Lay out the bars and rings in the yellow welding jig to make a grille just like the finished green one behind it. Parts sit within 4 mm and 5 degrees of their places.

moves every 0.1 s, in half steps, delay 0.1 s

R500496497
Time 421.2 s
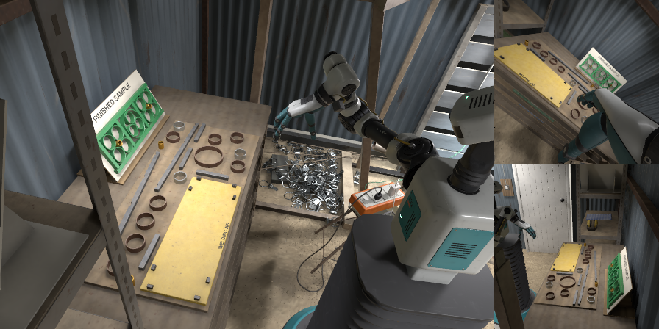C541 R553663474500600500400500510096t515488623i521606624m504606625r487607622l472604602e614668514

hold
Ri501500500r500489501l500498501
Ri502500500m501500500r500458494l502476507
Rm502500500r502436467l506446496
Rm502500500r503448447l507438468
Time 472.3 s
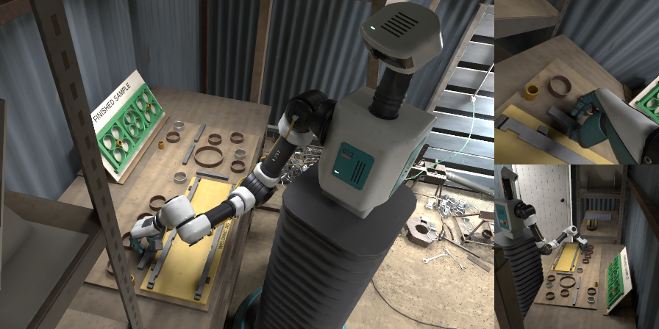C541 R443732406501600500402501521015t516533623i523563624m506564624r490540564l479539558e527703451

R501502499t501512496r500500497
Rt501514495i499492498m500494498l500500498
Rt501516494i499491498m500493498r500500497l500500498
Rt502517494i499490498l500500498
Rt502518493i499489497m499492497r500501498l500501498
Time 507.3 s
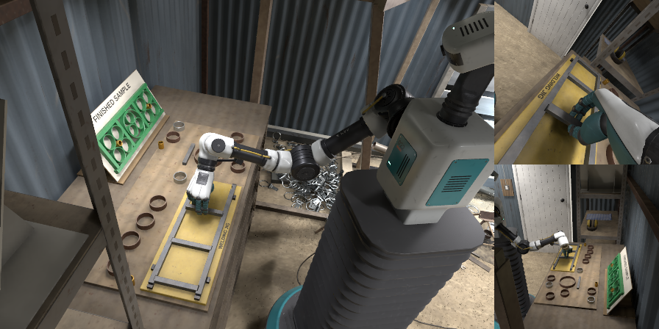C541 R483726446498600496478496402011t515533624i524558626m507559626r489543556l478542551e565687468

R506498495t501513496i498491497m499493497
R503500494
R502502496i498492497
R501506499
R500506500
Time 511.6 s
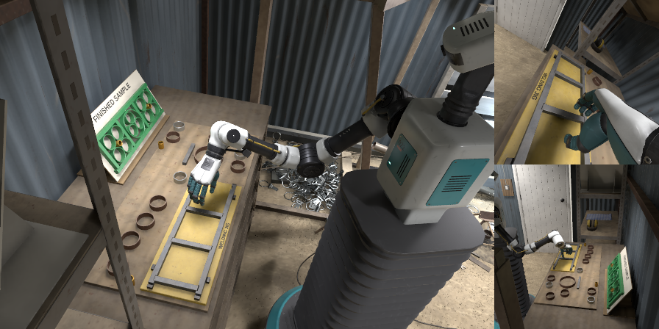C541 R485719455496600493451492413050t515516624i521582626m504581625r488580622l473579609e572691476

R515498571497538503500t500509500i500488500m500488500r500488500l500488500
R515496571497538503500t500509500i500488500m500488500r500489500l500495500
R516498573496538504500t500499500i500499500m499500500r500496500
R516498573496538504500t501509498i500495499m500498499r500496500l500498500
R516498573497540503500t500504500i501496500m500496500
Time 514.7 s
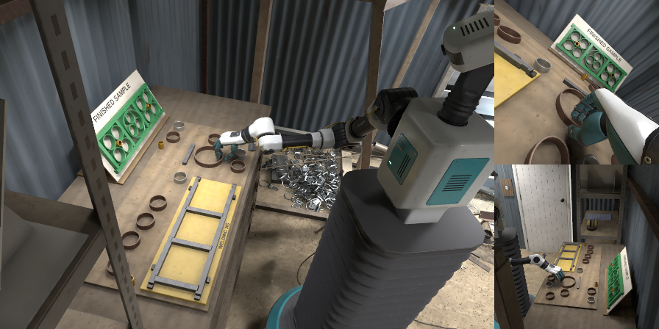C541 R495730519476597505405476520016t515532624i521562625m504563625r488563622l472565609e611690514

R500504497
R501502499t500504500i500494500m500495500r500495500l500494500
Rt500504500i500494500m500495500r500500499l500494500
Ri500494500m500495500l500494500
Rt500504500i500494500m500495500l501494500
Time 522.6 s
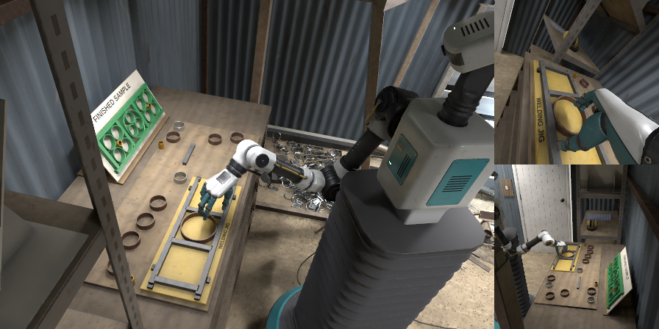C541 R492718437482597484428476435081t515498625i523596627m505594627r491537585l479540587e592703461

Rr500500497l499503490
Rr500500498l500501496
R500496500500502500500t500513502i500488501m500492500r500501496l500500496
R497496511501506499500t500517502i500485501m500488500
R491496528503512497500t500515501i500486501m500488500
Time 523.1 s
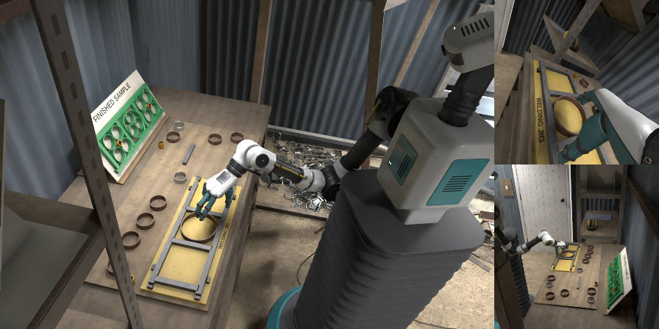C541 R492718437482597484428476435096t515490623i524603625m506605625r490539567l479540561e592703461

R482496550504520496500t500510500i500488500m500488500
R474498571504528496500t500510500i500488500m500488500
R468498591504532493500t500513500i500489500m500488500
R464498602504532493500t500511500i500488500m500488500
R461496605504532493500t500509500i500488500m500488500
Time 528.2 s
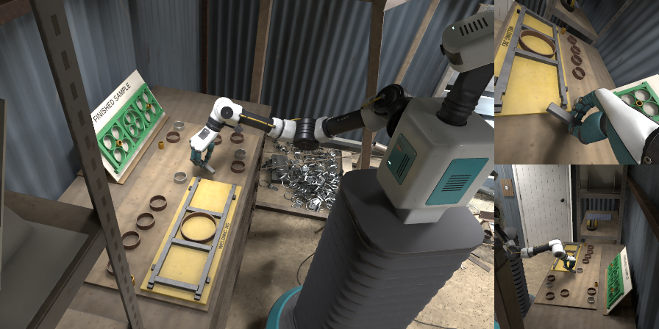C541 R479721497499600501431500428010t515535624i524560625m506560625r490543556l478541551e571681500

R542494436499444499500
R537494440499444499500
R531494449500450500500
R527494458500460500500
R521500467499472499500
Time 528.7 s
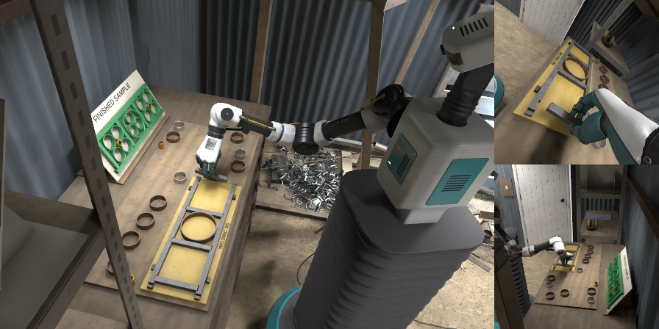C541 R487721484499600500470500405010t515535624i524560625m506560625r490543556l478542551e570683496

R518506475499482499500
R512510483500490500500
R507508490500496500500
hold
R503498497
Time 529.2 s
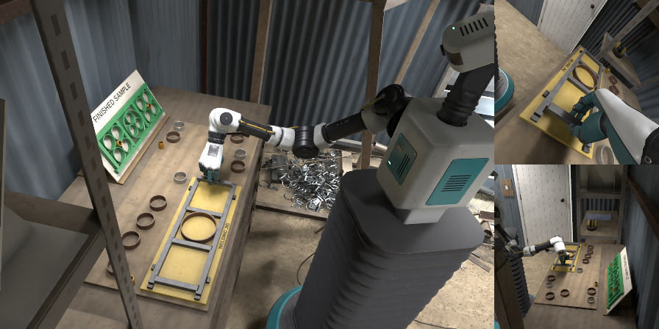C541 R490724479500600499481499402010t515535624i524560625m506560625r490543556l478542551e569684493

hold
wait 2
R503500497
R501506499
R503508500497500500500
R503504500
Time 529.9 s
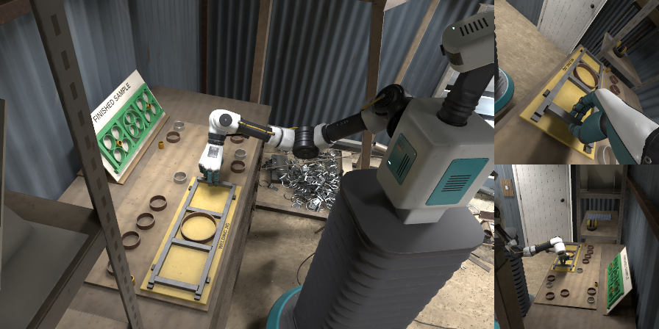C541 R490725479500600499481499402010t515535624i524560625m506560625r490543556l478542551e569684492

R504500502500500500500
R504498504
R505498506
R504500507
R506496503
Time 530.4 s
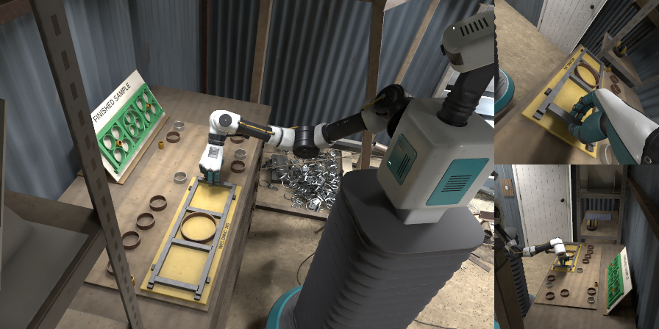C541 R490726480500600498481498402010t515535624i524560625m506560625r490543556l478542551e570684493

R507496499
R507496496
R503496494
R502496493
R502498493
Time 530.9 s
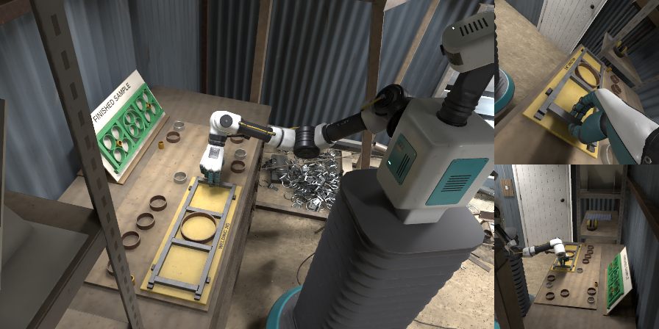C541 R491727480500600499481499402010t515535624i524560625m506560625r490543556l478542551e570685493

R502502496
R500506500
R500508500
R500506500
hold
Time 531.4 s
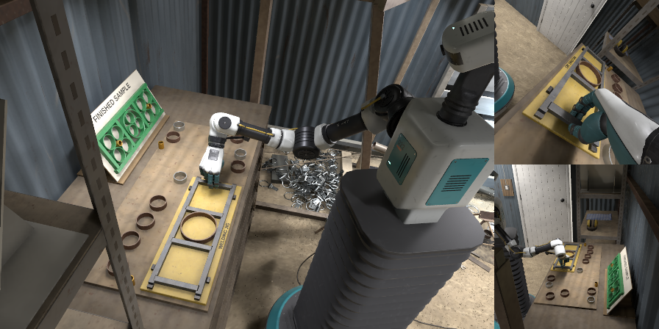C541 R490729480500600499481499402010t515535624i524560625m506560625r490543556l478542551e570685492

hold
R503494497
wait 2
R502496496t501511497i499494498m500495498
R502494496t499500500i500499500m500499500
R502492496t500498500i500502500m500502500
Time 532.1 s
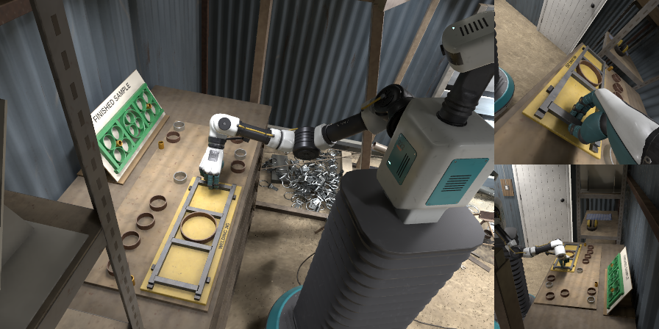C541 R490729480500600499481499402011t515534625i524560625m506560625r490543556l478542551e570685492

R502492496t500497500i500505500m500504500
R502490496t500497500i500505500m500505500
R503484497t500498499i500502500m500503500
R503472497
R503460500t500498500r500499501l500499501
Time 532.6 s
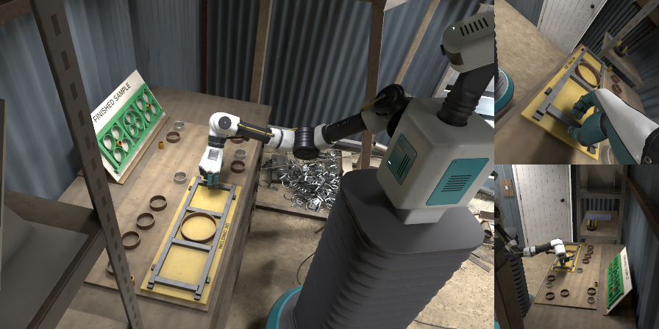C541 R490727479500600499481499402020t515530624i524565625m506565625r490543556l478542551e570685492

R503454500i500501500r500499502l500500503
R503456500i500501500r500498506l500499504
R501466499r500499504l501498506
Rr500498506
R503492497r500499505l501499502
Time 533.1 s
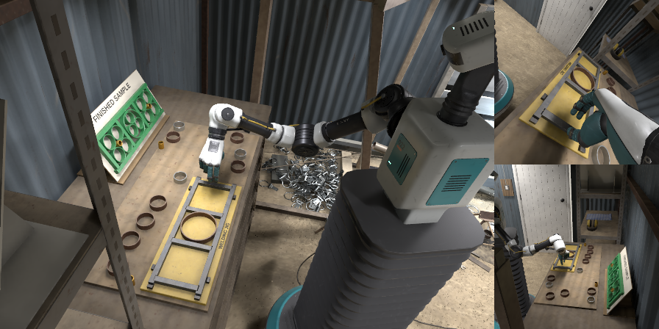C541 R490719479500600499481499402022t515528625i524565625m506565625r490541561l478540556e569683494

Rl500500502
hold
Rr500500501
Rt500496501i499506502m500497498
Rt500484502i497519503m499485486
R501496499t500470501i494531501m499477467
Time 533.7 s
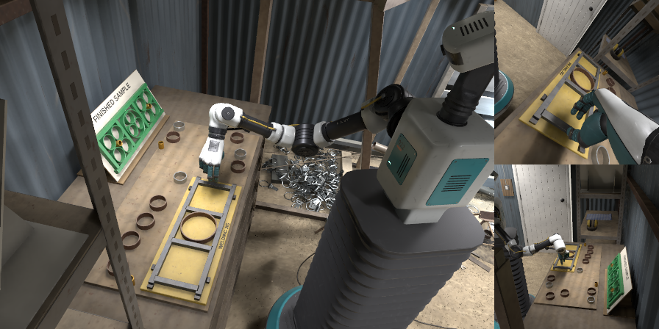C541 R490718479500600499481499402025t514526625i523569627m506563624r490540566l478540559e569683494

Rt501467498i495531497m500482460l501499500
Rt501475496i494522495m501493468
Rm501499484
Rm501499494
Rm500501495
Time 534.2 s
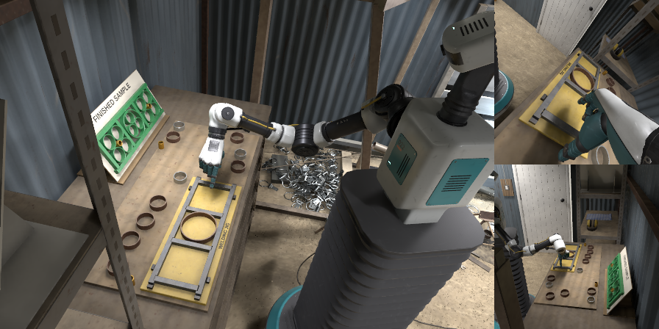C541 R490718479500600499481499402068t515489623i516602625m506542579r490540566l479539559e569683494

Rt500501500i500499500
R503496503500504500500t500517502i500488501
R503496509500512500500t500517501
R502496523500522500500
R500498538500532500500t500502500i500501500
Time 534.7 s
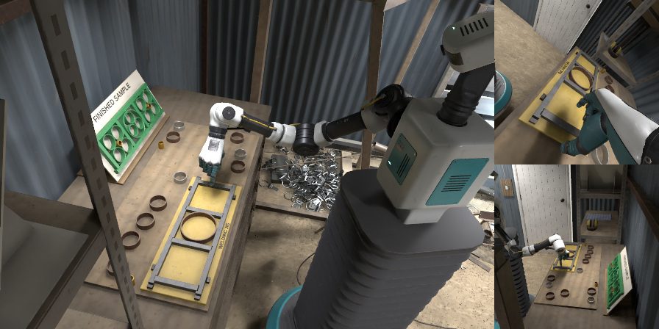C541 R490718480500600498476498403049t515503625i515591626m506544574r490540566l479539559e570683495

R500496555500538500500t500515500i500486500m500500498r500500498l500500499
R499498569500540500500t500501500i500497499m501500500r500500501l500500501
R498496579501540501500t500499500r500500501l500500501
R496496583501540501500i500506499m500500501r500500501
R497496585500540500500
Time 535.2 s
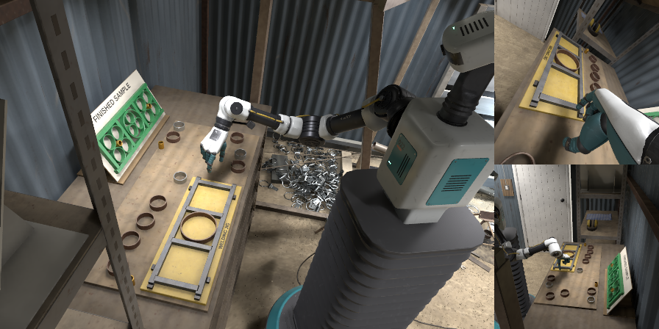C541 R489718497500600499446499416043t515507625i515587625m507544574r490540566l478539560e577682506

R497496585499540501500
R496498586501540501500
R496496586501540501500
R497498585500540500500
R497496585500540500500
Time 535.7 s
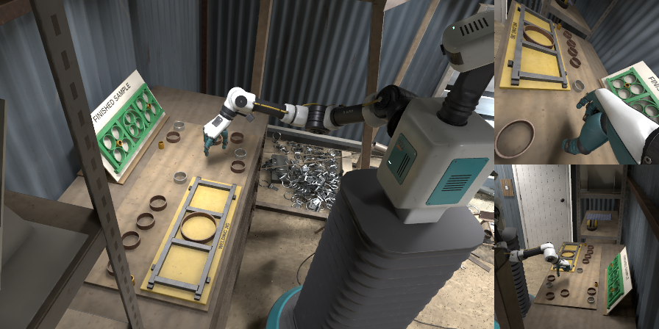C541 R488718518499600499421498439046t515505625i515588625m506544574r490540566l478539560e583676517

R497498585500538500500
R496496586501540501500
R496496583501540501500
R496496578503540500500
R498500568501538501500
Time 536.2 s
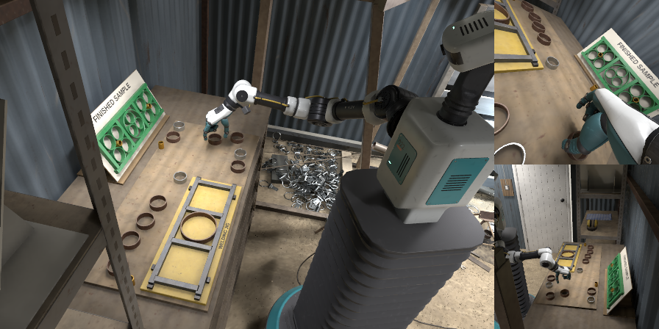C541 R487718540499600499405498469046t515505625i515588625m506544574r490540566l478539560e585671523

R498506557501536501500
R500516544500530500500
R500522533501522499500
R499520520
R500514508501504501500
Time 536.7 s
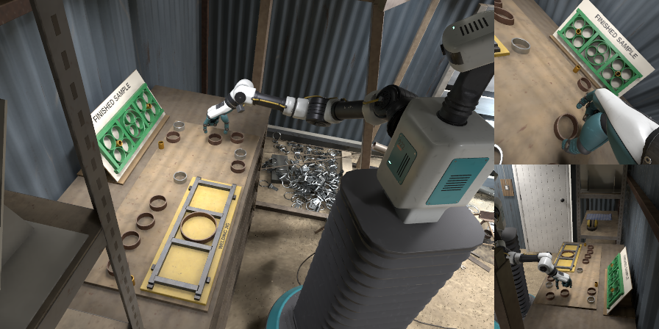C541 R486722552499600499400499493046t515505625i515588625m506544574r490540566l478539560e584671522

hold
R504500499
hold
hold
hold
hold
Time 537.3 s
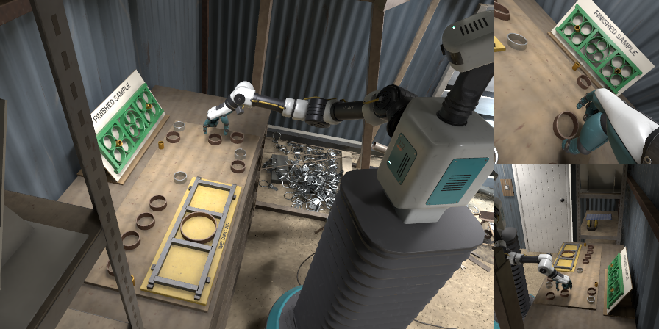C541 R486724553498600500400498494046t515505625i515588625m506544574r490540566l478539560e583671522

R501502499501500499500
R501512499
R502522496
R502526496
R502520496
R503510497t500506499i500491500
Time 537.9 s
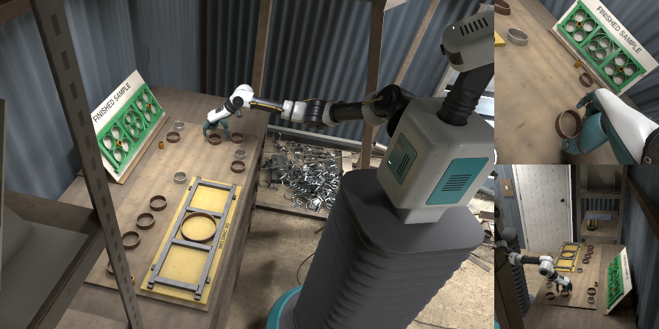C541 R486729553499600500400499494046t515505625i515588625m506544574r490540566l478539560e581673520

R503504497t500510499i500488500
Rt500511500i500493500
R503498497t499500500i500499500
Rt500506500i500493500m500500499r500500499l501500499
Rt501513499i501486499m500500497r500500497l501500497
Rt501518498i501482498
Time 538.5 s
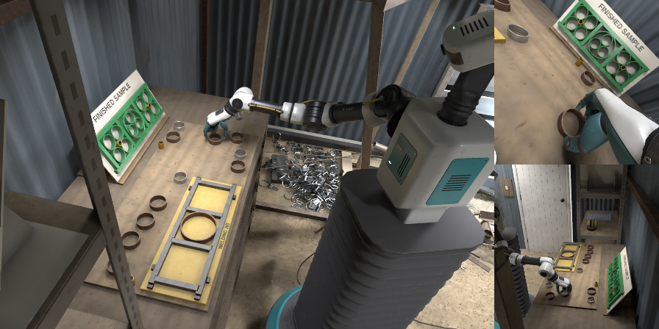C541 R486731553499600500400499494037t515511624i515582625m506544574r490540566l479539560e581673519

Rm500500497r500500497l501500497
R502488490500504500500t501519498i502481498m500500497r500500497l501500497
R502472479500512500500i502481497m500500497
R500452456500522500500m500500497r500500497l500500498
R499434429501530501500m500500497r500500497l500500498
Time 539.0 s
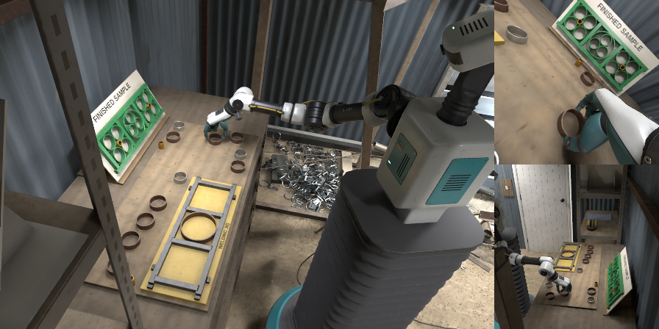C541 R486729552499600500400499497035t515511624i515580626m506544569r490540561l479539555e583674519

R499436405500536500500
R496452391500540500500m500500497r500501498l500501498
R495470384499542501500
R494486382500540500500m500500497r500501498
R494494382499540499500
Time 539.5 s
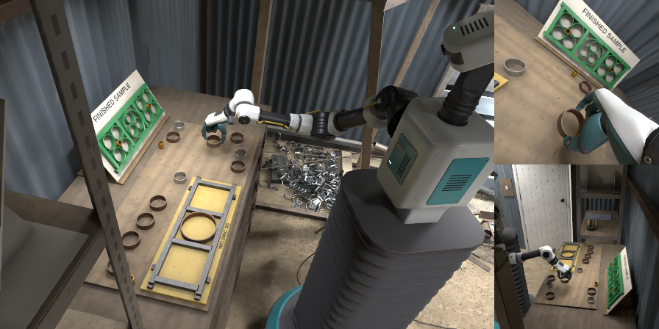C541 R485717530498600501404498527035t515511624i515580625m506544565r490540558l479540552e588683513

R494496382499540499500m500501498r500501499l500501499
R494496380500540500500
R494496382500540500500
R495498381500540500500r499501499l500501499
R495498381500540497500
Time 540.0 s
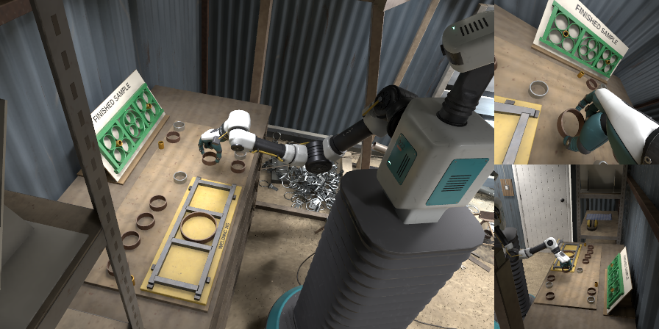C541 R483717502498600501419498558036t515511624i515580625m506545563r490541557l478541551e580695482

R495498389500538497500
R496498399500536500500
R498504419501528501500
R499514438500520500500
R500516459500512500500
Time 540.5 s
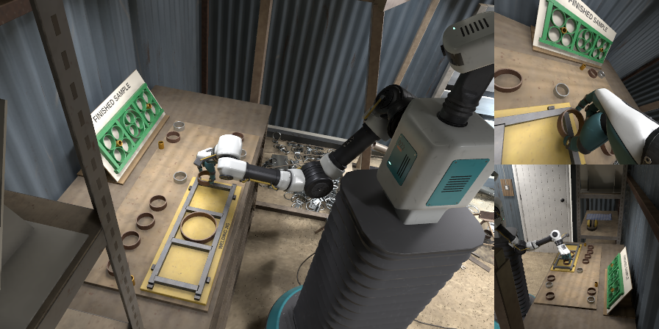C541 R482718476499600501441498580036t515511624i515580625m506545562r490542556l478542551e574694454

R501512477
R502506490
hold
hold
hold
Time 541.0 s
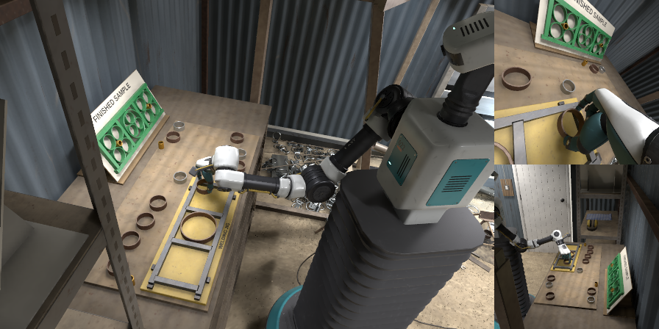C541 R481721470499600502445498583036t515511624i515580625m506545562r490542556l478542551e574693449

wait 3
R503504500
R504510502
R506516503
R503514503500500500500
R500516503
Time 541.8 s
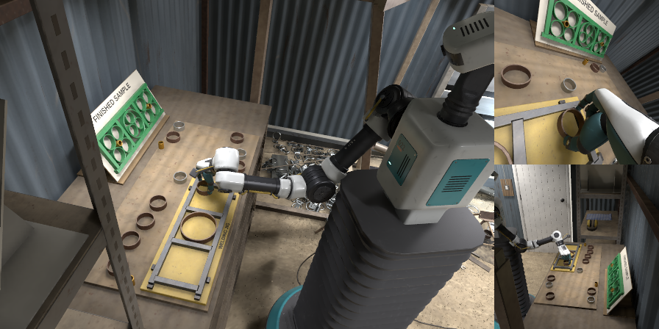C541 R482723471499600501445498583036t515511624i515580625m506545562r490542556l478542551e575693450

R497514503
R499508501
R499502501500500500500
hold
hold
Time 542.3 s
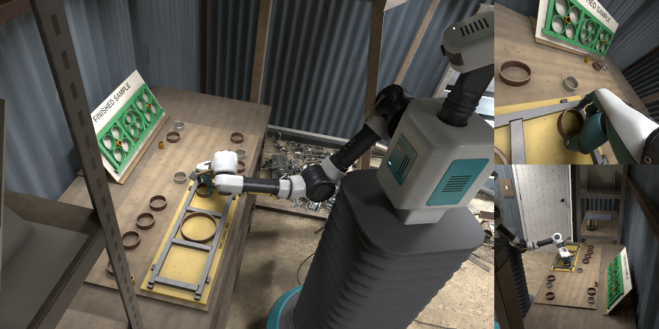C541 R481727472499600501445499583036t515511624i515580625m506545562r490542556l478542551e575694451

hold
Rt501510499i501491499
R504494499t500501500i500499500
Rt500498500i500502500
Rt500496500i500504500
R501496499t500496500
hold
